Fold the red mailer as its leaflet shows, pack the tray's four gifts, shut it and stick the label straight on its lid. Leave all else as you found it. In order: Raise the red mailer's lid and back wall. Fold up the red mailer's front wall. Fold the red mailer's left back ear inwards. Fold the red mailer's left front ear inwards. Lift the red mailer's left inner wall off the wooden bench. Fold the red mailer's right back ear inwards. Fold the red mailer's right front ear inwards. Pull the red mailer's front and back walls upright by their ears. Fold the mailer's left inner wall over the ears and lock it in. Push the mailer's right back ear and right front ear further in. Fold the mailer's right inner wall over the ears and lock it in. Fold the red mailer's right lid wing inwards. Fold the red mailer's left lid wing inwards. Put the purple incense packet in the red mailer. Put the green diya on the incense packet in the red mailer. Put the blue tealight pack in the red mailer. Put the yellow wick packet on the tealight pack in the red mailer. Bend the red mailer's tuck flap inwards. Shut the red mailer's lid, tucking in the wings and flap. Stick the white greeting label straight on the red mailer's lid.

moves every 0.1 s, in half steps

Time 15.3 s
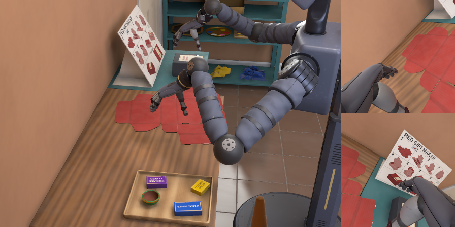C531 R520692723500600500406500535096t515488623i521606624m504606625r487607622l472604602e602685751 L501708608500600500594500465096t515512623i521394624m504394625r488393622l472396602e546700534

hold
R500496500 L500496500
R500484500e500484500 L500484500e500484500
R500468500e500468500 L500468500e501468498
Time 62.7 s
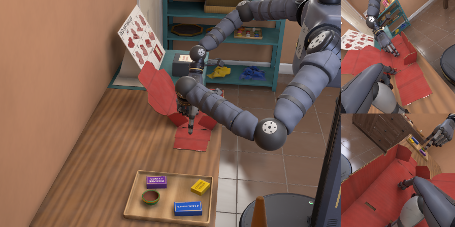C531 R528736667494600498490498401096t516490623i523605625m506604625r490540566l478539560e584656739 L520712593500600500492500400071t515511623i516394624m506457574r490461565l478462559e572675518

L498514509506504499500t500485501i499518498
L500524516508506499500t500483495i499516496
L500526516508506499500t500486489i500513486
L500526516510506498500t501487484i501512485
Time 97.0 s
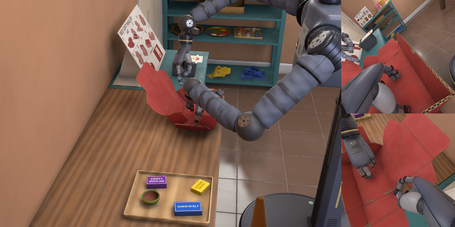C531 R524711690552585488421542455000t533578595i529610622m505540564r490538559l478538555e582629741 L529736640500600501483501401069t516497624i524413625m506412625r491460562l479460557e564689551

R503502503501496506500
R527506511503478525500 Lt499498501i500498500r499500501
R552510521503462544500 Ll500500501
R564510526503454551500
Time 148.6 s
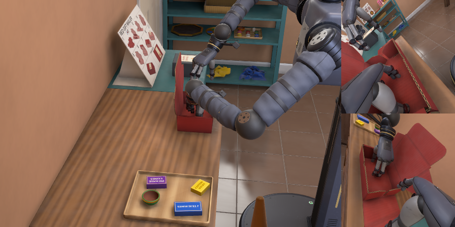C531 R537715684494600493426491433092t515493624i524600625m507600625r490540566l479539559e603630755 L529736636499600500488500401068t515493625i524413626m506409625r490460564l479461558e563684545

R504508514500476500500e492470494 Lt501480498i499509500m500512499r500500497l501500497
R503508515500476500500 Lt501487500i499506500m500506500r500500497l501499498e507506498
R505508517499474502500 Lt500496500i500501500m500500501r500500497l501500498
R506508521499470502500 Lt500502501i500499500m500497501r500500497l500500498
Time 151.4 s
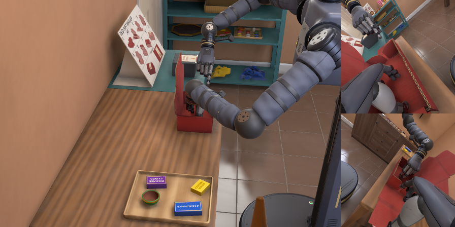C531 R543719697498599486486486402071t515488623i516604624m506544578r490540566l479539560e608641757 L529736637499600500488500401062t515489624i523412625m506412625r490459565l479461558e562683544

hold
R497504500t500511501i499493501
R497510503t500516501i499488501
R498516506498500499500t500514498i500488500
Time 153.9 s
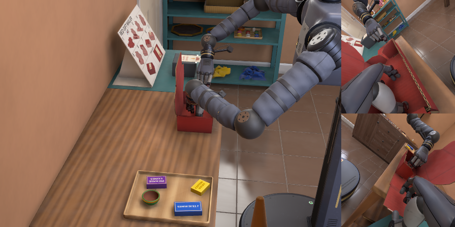C531 R544735704498598483487482402027t516517606i516576607m506544574r490540566l478539560e607649755 L529736637499600500488500401062t515489624i523412625m506412625r490459565l479461558e562684544

R496512502489508501500
R496524502476516504500
R497528503472518506500e531552497
R496526505471518507500e536560493
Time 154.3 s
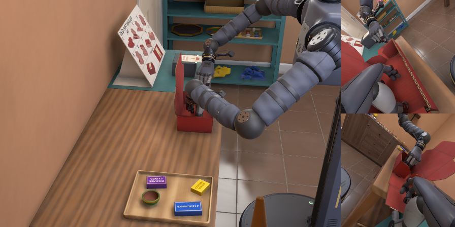C531 R543739704493595469479469407027t516517606i516576607m506544574r490540566l478539560e610656754 L529736636499600500488500401062t515489624i523412625m506412625r490459565l479461558e562683544

R497524503471518507500e533556491
R496520499474518507500e529546490
R495514491483512505500e518534491
R495508481493504502500e506522492
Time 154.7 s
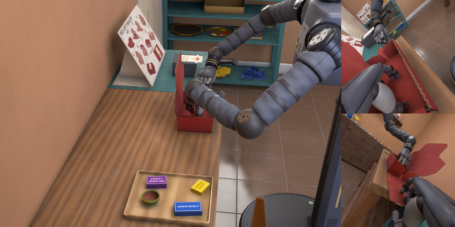C531 R543743703484587454471451418027t516517606i516576607m506544574r490540566l478539560e616666752 L529736637499600500488500401062t515489624i523412625m506412625r490459565l479461558e562684544

R494502475497500500500e502514494
R496498473e503508497
R497486482e509502502
R498472490e515496507
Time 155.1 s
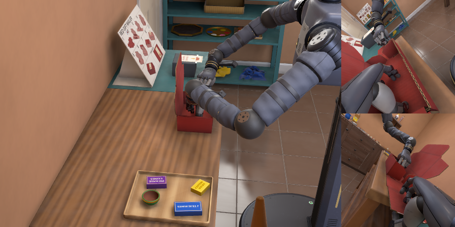C531 R542741698483587453471450419027t516517606i516576607m506544574r490540566l478539560e617668752 L529736637499600500488500401062t515489624i523412625m506412625r490459565l479461558e562684544

R497460495504500498500e517486511
R496450492507500498500e516476515
R495444483513500497500
R493440477517500495500
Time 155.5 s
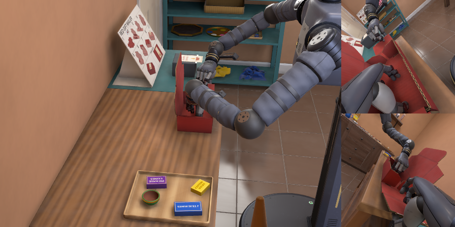C531 R542731696484589458470455416028t516517606i516576607m506544574r490540566l478539560e620663755 L529736637499600500488500401062t515489624i523412625m506412625r490459565l479461558e562684544

R489440468520496491500
R487442462523492490500t499500500
R486448453525490492500
R486454445525490492500
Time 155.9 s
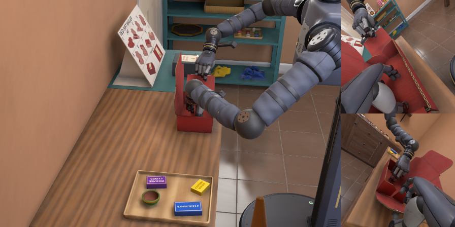C531 R540719689492596473472472408028t516517607i516576607m506544574r490540566l478539560e615654756 L529736637499600500488500401062t515489624i523412625m506412625r490459565l479461558e562684544

R485460439523492493500
R486466437519492495500e443478482
R487474433514492496500e438482475
R487480430511492496500
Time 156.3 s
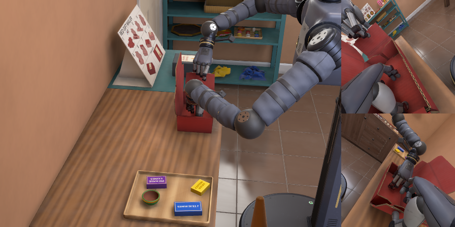C531 R538711676497599487478487403028t516517607i516576607m506544574r490540566l478539560e602650753 L529736637499600500488500401062t515489624i523412625m506412625r490459565l479461558e562683544

R487488436
R490494446t500501499
R494500467
hold
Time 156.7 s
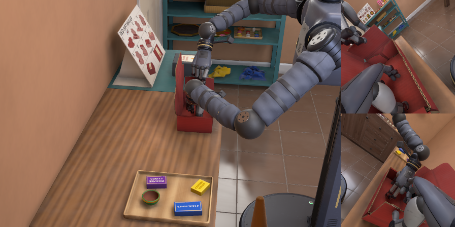C531 R536709664498599490479490403027t516518606i516576607m506544574r490540566l478539560e594650748 L529736636499600500488500401062t515489624i523412625m506412625r490459565l479461558e562683544

R500504528
R506508566
R509518584
R508526583t500499500
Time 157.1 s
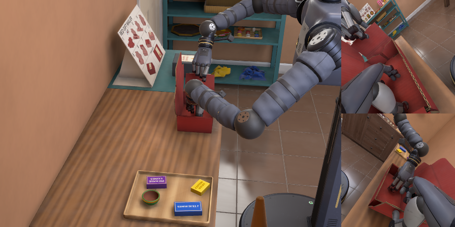C531 R538711676498599490479489403027t516518606i516576607m506544574r490540566l478539560e602650752 L529736636499600500488500401062t515489624i523412625m506412625r490459565l479461558e562683544

R505526573
R501520562e526494513
R497504549500496500500
R493490541
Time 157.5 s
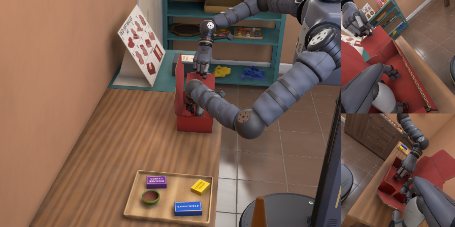C531 R539714690497599489481489403027t516518606i516576607m506544574r490540566l478539560e608649755 L529736637499600500488500401062t515489624i523412625m506412625r490459565l479461558e562684544

R493482541501496498500
R492478545504496498500
R492476548
R492478542
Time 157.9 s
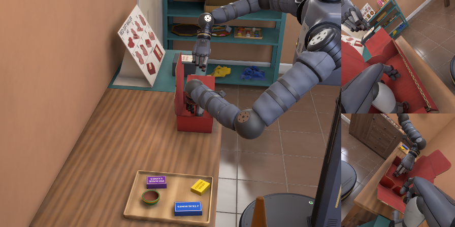C531 R538709700498600491483490402027t516518606i516576607m506544574r490540566l478539560e611647757 L529736636499600500488500401062t515489624i523412625m506412625r490459565l479461558e562684544

R494488526501498498500
hold
hold
hold
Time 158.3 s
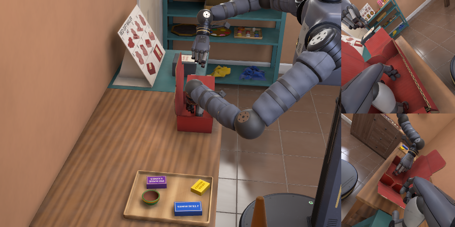C531 R538708704499600491484491402027t516518606i516576607m506544574r490540566l478539560e611647757 L529736636499600501488500401062t515489624i523412625m506412625r490459565l479461558e562684544

hold
Rt501498504i500503506m500500504
Rt504491513i501512515m499504522
Rt500481517i502523516m499526543
Rt497475512i504524509m500551544
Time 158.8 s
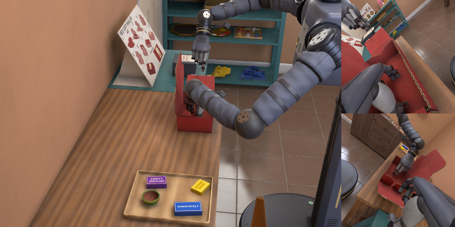C531 R538708704499600491484491402047t519508619i517591622m505549599r490540566l478539560e611647757 L529736636499600500488500401062t515489624i523412625m506412625r490459565l479461558e562684544

Rt498481504i506512503m501555526
Rt499489499i505505499m501535506
Rm501517500
hold
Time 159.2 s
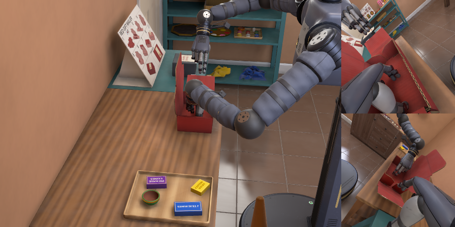C531 R538708704499600491484491402096t516488623i523602625m506603625r490540566l478539560e611647757 L529736636499600500488500401062t515489624i523412625m506412625r490459565l479461558e562684544

Rt499502501i501501500m500499501
R499506517t499514502i501493500m500489500
R502516542500498500500t500516502i501491500
R506522559500496500500t500512500i500490499m500490499
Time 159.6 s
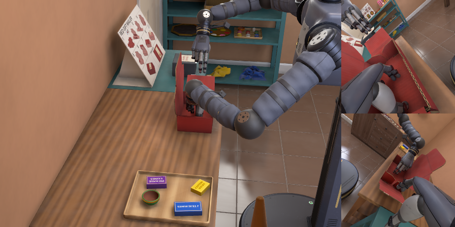C531 R538709708499600491484491402083t515498625i524595626m506596626r490540566l478539560e613647757 L529736636499600500488500401062t515489624i523412625m506412625r490459565l479461558e562684544

R505524563500496500500i500491500m500489500
R503530544498496499500t500501498i500489500m500488500e503504500
R500540513494498501500t500502498i500488500m500488500e493508497
R494540488492500501500t500510500i500490500m500494500e492516494
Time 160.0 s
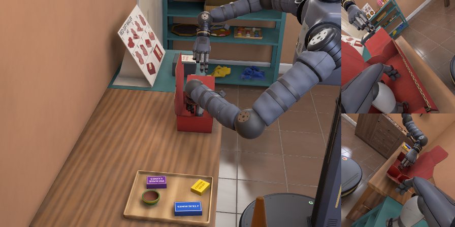C531 R540716717498599488487488402063t515504624i524582626m506582625r490540566l478539560e614648757 L529736637499600501488500401062t515489624i523412625m506412625r490459565l479461558e562683544

R495530478492500501500t500512500i500495500m500495500
R494514467492500501500t500501500i500499500m500499500
R493498458494500501500t501511499i499492499m500491499r500500499l501500499
R490482448494500501500t500503500i500499500m500498500r500500501l501500500
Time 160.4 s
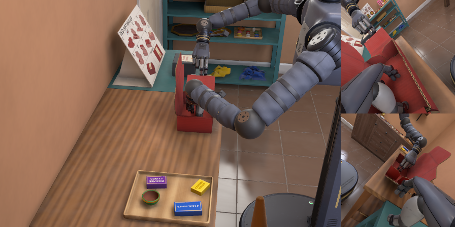C531 R539719711498598483487482402046t515513624i524576625m506574625r490540566l479539560e612651756 L529736637499600500488500401062t515489624i523412625m506412625r490459565l479461558e562683544

R489470440t500504500r500500501
R490470433498500499500m500509502
R489476427498500499500m500510502
R487484423493498499500m500509502e475500490
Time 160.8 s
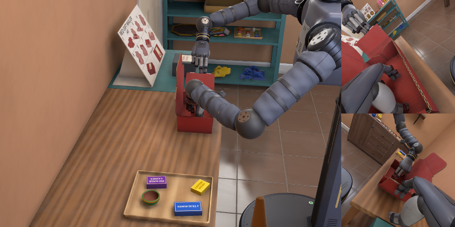C531 R537712697497598479486479403043t515517624i524576626m506575625r490540567l479539560e610651755 L529736636499600501488500401065t514492624i523412625m506412625r490459565l479461558e562684544

R486486422489500501500m500505501
R489494424484500500500
R489502427480500502500m501502500
R489510440486500502500m501501500
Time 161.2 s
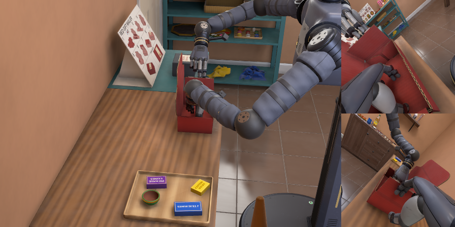C531 R535710680496595468487468406045t515517624i524576626m506579626r490540567l479539560e604654752 L529736636499600501488501401066t514493624i523412625m506412625r490459565l479461558e562683544

R491516454494500501500m501500500
R492522465496500502500
R496528473494500501500
R495532481492500501500i500501500m499500500
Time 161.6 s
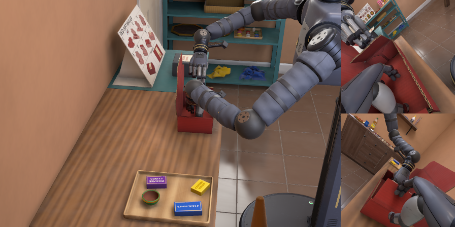C531 R533714672495593464487463408044t515517624i524576626m507578626r490540567l479539560e601659749 L529736636499600501488501401066t514493624i523412625m506412625r490459565l479461558e562683544

R496534486489500501500
R496534492486500502500e500524490
R497530497487500503500e503522493
R497526497492500501500m500499500
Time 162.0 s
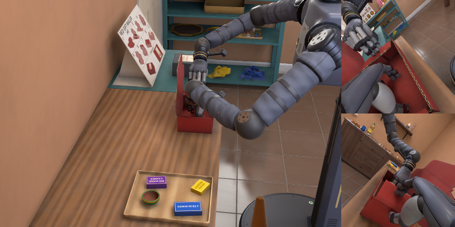C531 R533720669493589455488454412045t515517624i524576626m506579626r490540567l479539560e602665747 L529736636499600501488501401066t514493624i523412625m506412625r490459565l479461558e562684544

R497524497493500499500m500498500
R498518499
R497510500m500498500
Rm500497500
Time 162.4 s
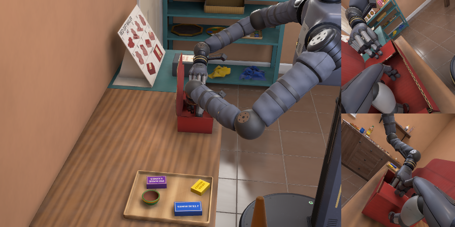C531 R533723669493587452488451414045t515517624i524577626m506578626r490540567l479539560e602668745 L529736636499600501488501401066t514493624i523412625m506412625r490459565l479461558e562684544

hold
Rm500497499
Rm500497499
hold
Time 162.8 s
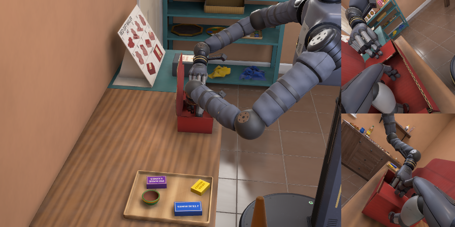C531 R533723669493587452488451413044t515517624i524576626m506577625r490540567l479539560e602668745 L529736636499600501488501401066t514493624i523412625m506412625r490459565l479461558e562684544

hold
R498508496513498497500t500504500i500495500m500499500
R499512492524496496500t500505500m500500501
R498514493525498497500i500494500m500501500
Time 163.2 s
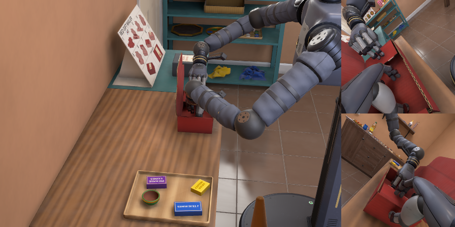C531 R533724668495591460489459409041t515519625i524574626m506576625r490540567l479539560e600666745 L529736636499600501488501401066t514493624i523412625m506412625r490459565l479461558e562684544

R498514499520500498500t500507499i500496499m500496499r500500499
R499512502517500498500m500496499r500500498l500500499
R497514503517500501500t500506499i499495499m500495500l500500498
R497522500530500511500i499494499r500500498
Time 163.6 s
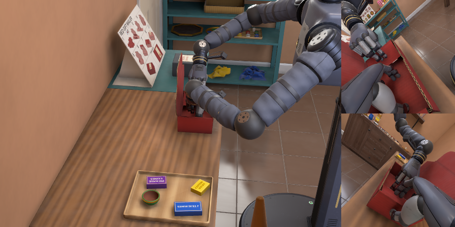C531 R533727669496596473489473405034t515524624i524573625m506574625r490540565l479539559e597662745 L529736636499600501488501401066t514493624i523412625m506412625r490459565l479461558e562684544

R498528499541502523500e482458506
R494524498539504531500t500502500i500495500m500498500l500500499
R493520499534506535500t500503499i500497500m500498499r500501499
R493518499528506533500t500504500i500497500
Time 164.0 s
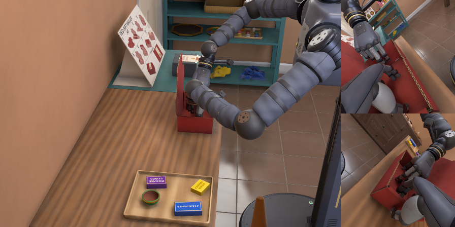C531 R532732670475597501488498401027t515528623i523569625m506570625r490540564l479539557e594654746 L529736636499600501488500401066t514493624i523412625m506412625r490459565l479461558e562684544

R494516498522506533500t500505499i500496499m500497499
R494516498516506534500r500500499l500500499
R496518499512504533500t500506499i500495500m500497500
R493514502508502522500t500509498i499496500m500497500r500500499l500501498
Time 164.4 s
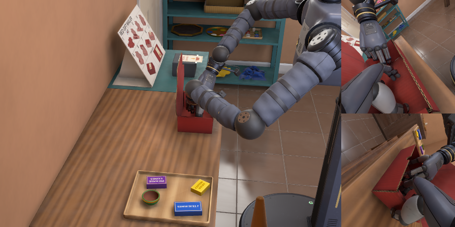C531 R531733669452586514484507402025t515528624i524567625m506567624r490541562l478539556e597659747 L529736636499600501488501401066t514493624i523412625m506412625r490459565l479461558e562684544

Rt501511498i499495500r500500499
Rt501512497i499494499m500497499r500501498l500501498
R492510504503502500500t501513496i500493498m500497499r500500497l500501498
Rt501510498i500494499m500499500r500500497
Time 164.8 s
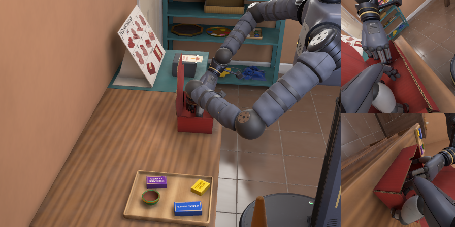C531 R531733669449584516483508402023t515528624i523567625m506565624r490541560l478541554e598660747 L529736636499600501488501401066t514493624i523412625m506412625r490459565l479461558e562684544

Rt501507499i500496500m500501501r500501497l500501498
Rt501509498i499496499m500500501
R492510507t502519494i499491497m500495498r500501500l501500500
R492510509t502521494i499490498m500494498r500500502l501499501
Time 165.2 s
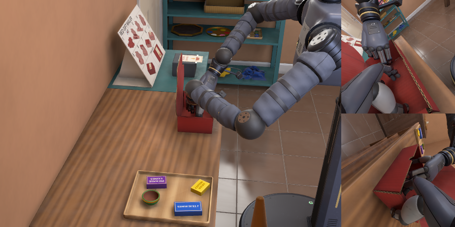C531 R531733669449584516483508402022t515529624i524567625m506565624r490542558l478542553e598661747 L529736636499600501488501401066t514493624i523412625m506412625r490459565l479461558e562684544

R493508512500500500500t502521494i499489498m500493498
R493506512498498499500t502521493m499493497l500499501
R493508512496496499500t502521493i498487496m499492496
R493506512493496499500i498486496m499491496
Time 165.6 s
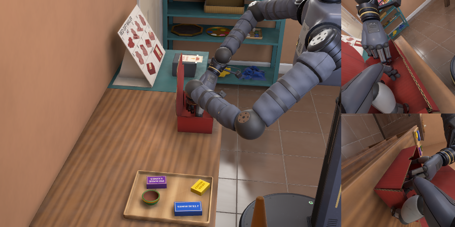C531 R531733670448585511486504401020t516531623i524567625m506565624r490542559l478540554e599659748 L529736636499600501488501401066t514493624i523411625m506412625r490459565l479461558e562684544

R494506511492494501500t502522492i498485496m500491496
R493506512490494500500
R496506512490494500500t502524491i498483495m500489496
R494506513489494501500t502525490i498482494
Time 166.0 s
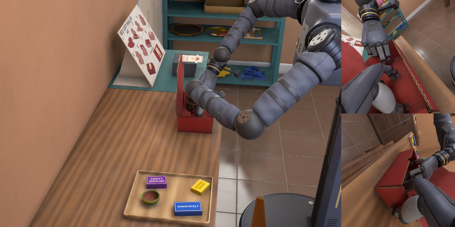C531 R531733670447585501492496400018t516532623i524567626m506564624r490543559l478540554e599655749 L529736636499600501488501401066t514493624i523411625m506412625r490459565l479461558e562684544

R494506511489494501500t502526490i498481494m499487495r500499500l500500499
R494506511493496499500
R494504511496498499500t501527489i497480493m499486494
hold
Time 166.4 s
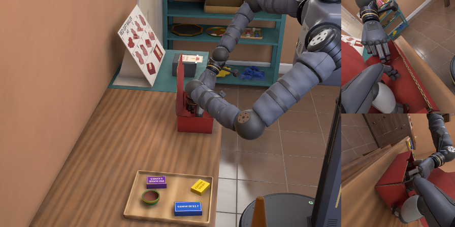C531 R531733671446584495495491401017t517534623i525567626m506564625r490543559l478540553e596649749 L529736636499600501488501401066t514492624i523411625m506412625r490459565l479461558e562684544

Rt501528488i496478492m500485493r500500499l501501500
R494506508500502500500
Rt501529487i497477492m499484493l500501499
R495506506t501530486i497478492
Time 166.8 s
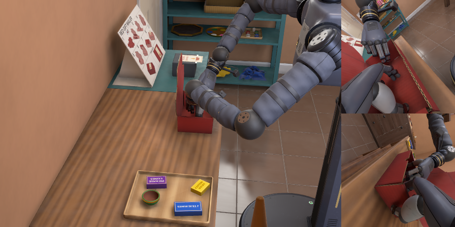C531 R531733671446584496494491401015t517534623i524565626m507563624r490544558l478541552e596649749 L529736636499600501488500401066t514492624i523411625m506412625r490459565l479461558e562684544

Rt501531485
R495506506t501532484i496479492m499485493r500499499
Rt501527488i497483494m499488494
R496508502506504499500t500511496i499493498m500495498r500499500
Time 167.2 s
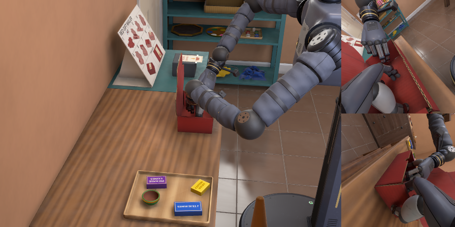C531 R531733671447585497494492400014t517534623i523564625m506562624r490544557l478542552e596649749 L529736636499600501488500401066t514493624i523411625m506412625r490459565l479461558e562684544

R496512499514510498500t500499500i501501500m500501500r500500501
R495514496522514498500t500499500i501502500m500502500r500500501
R493516497525518497500
R493514499517514498500
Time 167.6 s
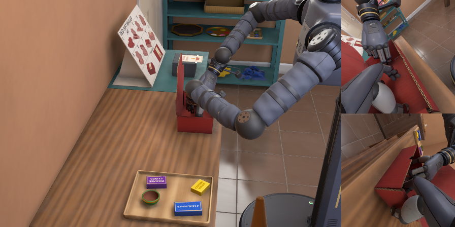C531 R531733670448584514484507402020t517530624i524567626m506564624r490544557l478542552e600660748 L529736636499600501488501401066t514493624i523412625m506412625r490459565l479461558e562684544

hold
R495510503
Rr500500502
Rt499503499i499497499r500496510l501498508
R496508502t501520494i498488497m500491497r500497507l501498506
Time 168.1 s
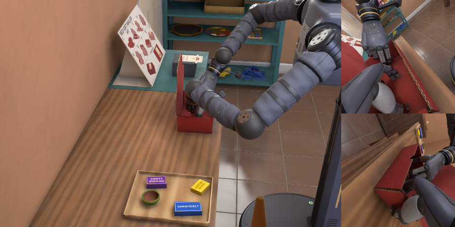C531 R530733670448584516483508402020t517530624i524567625m506565624r490543558l478541553e600662747 L529736636499600501488501401066t514493624i523412625m506412625r490459565l479461558e562684544

Rt503535484i497481493m500484493r500498504l501499502
R495510503500500497500t504541478i497479492m499482491r500501500
R495510506497498497500r500501498l501501498
R497508507494496498500t504541478m499483492r500501498l500501498
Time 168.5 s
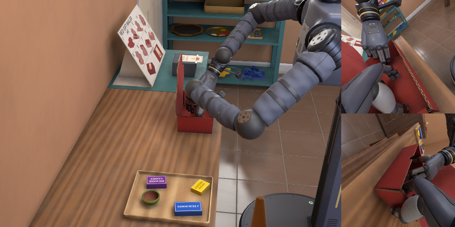C531 R531733670448584515484508402012t517533623i522561624m505559623r489543558l479540555e600661747 L529736636499600501488501401066t514493624i523412625m506412625r490459565l479461558e562684544

R497506507490494500500i499484494m500486493l500500498
R497506507487494500500r500499499l500500498
R497506507486494502500
R497506507484494500500t503539478l500501498
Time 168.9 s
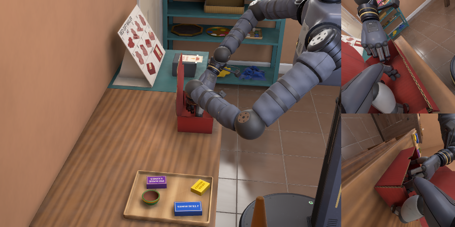C531 R531733671447584507489501401009t518535623i523559624m505558623r489544556l478540553e600658749 L529736636499600501488501401066t514493624i523411625m506412625r490459565l479461558e562684544

R497506507484494500500
R497508507487494500500l500501498
R497508507488496498500
Rm500487493
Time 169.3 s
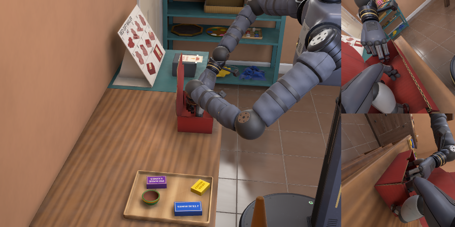C531 R531732671446584497494493400008t518536623i523559624m505558623r489544556l478542551e598651750 L529736636499600501488501401067t514493624i523411625m506412625r490459565l479461558e562684544

R496508505
hold
hold
Rt501537478
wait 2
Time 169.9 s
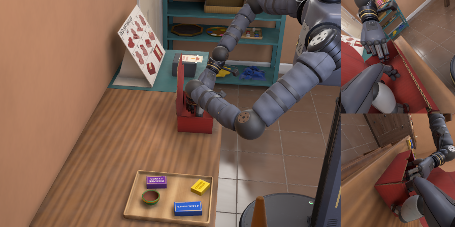C531 R530732671446584497494493400008t519536623i523559624m506558623r489544556l478542551e597650750 L529736636499600501488501401067t515493624i523411625m506412625r490459565l479461558e562684544

R498510499504506498500t499520491i499492497m500493496
R498514496513510497500t500499500i500499500m500499500r500500501
R498516493521514496500t500499500i500502500m500502500r500500501
R496518492524516496500t500498500i500503500m500503500
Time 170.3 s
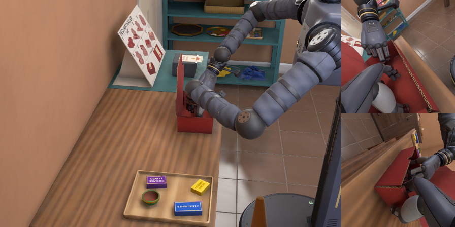C531 R530733671448585511487504401013t518532623i524560624m506559623r489544555l478542551e601659749 L529736636499600501488501401067t514494624i523412625m506412625r490459565l479461558e562684544

R495514496515512497500t501499499i500504500m500504500
R496512502i500502500m500502500
Ri500499500
hold
R497510503501502498500t497497501i500499501m500500502r501497511l501497509
